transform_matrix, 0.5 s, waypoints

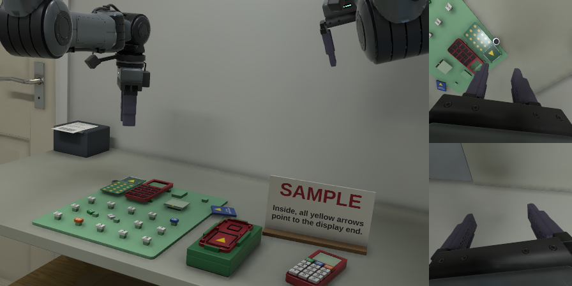R 594 -184 361, 29 -29 -91, -10 94 -33, 94. L 491 308 162, 0 0 -100, 78 63 0, 43. Base. Camera -502 -337 406, 90 38 -24, 40 -91 8
right matrix: -0.952 -0.100 0.288 0.594 -0.186 0.940 -0.286 -0.184 -0.242 -0.326 -0.914 0.361; gripper: 0.094
left matrix: -0.632 0.775 0.000 0.491 0.775 0.632 -0.001 0.308 -0.001 -0.001 -1.000 0.162; gripper: 0.043
base: 0.000 0.000 0.000

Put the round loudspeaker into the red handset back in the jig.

right matrix: -0.949 -0.106 0.298 0.595 -0.198 0.934 -0.297 -0.187 -0.247 -0.341 -0.907 0.364
left matrix: -0.067 0.998 -0.002 0.470 0.998 0.067 0.002 0.318 0.002 -0.001 -1.000 0.100; gripper: 0.029
